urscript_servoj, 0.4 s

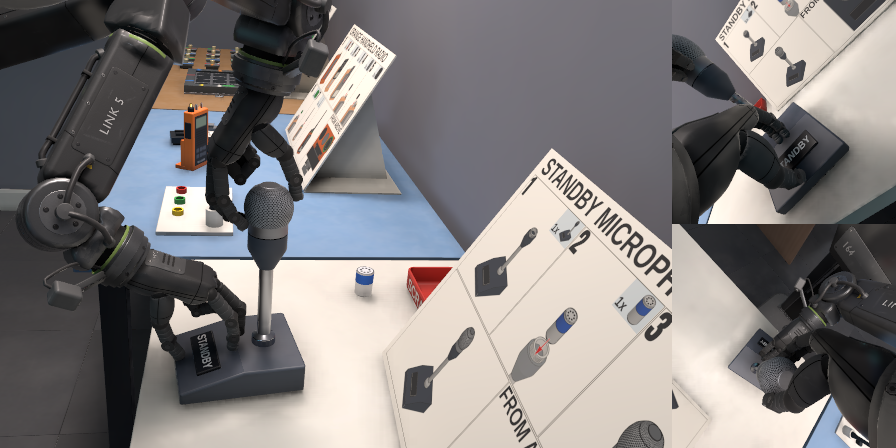R joints 128 8 -121 85 141 -81 -127, 475 -4 198, 44 4 -90, -89 -8 -44, 48, tips 13 11 105, 20 71 106, 4 71 106, -8 36 47, -18 35 42. L joints 115 -2 -130 129 45 -82 142, 413 -12 37, 27 4 -96, -96 2 -26, 45, tips 13 -10 105, 19 -68 105, 5 -68 105, -8 -34 56, -18 -33 50. Torso joints 622. Base. Camera 427 -625 448, 17 90 -40, 98 -15 8
servoj([2.2378, 0.1354, -2.1095, 1.4775, 2.4541, -1.4060, -2.2193]) # right
rq_move(104) # right
set_thumb([0.013, 0.011, 0.105]) # right
set_index([0.020, 0.071, 0.106]) # right
set_middle([0.004, 0.071, 0.106]) # right
set_ring([-0.008, 0.036, 0.047]) # right
set_little([-0.018, 0.035, 0.042]) # right
servoj([2.0125, -0.0318, -2.2696, 2.2487, 0.7887, -1.4299, 2.4728]) # left
rq_move(113) # left
set_thumb([0.013, -0.010, 0.105]) # left
set_index([0.019, -0.068, 0.105]) # left
set_middle([0.005, -0.068, 0.105]) # left
set_ring([-0.008, -0.034, 0.056]) # left
set_little([-0.018, -0.033, 0.050]) # left
set_torso([0.622])
set_base([0.000, 0.000, 0.0000])

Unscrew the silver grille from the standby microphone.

servoj([2.2599, 0.1197, -2.1636, 1.4531, 2.5375, -1.3279, -1.8723]) # right
rq_move(63) # right
set_thumb([0.013, 0.002, 0.104]) # right
set_index([0.020, 0.077, 0.105]) # right
set_middle([0.005, 0.078, 0.105]) # right
set_ring([-0.009, 0.035, 0.047]) # right
set_little([-0.018, 0.034, 0.043]) # right
servoj([2.0023, -0.0295, -2.2800, 2.2360, 0.7822, -1.4133, 2.4662]) # left
rq_move(116) # left
set_thumb([0.010, -0.013, 0.105]) # left
set_index([0.020, -0.067, 0.106]) # left
set_middle([0.006, -0.071, 0.107]) # left
set_ring([-0.009, -0.034, 0.056]) # left
set_torso([0.620])
set_base([0.000, 0.000, 0.0001])
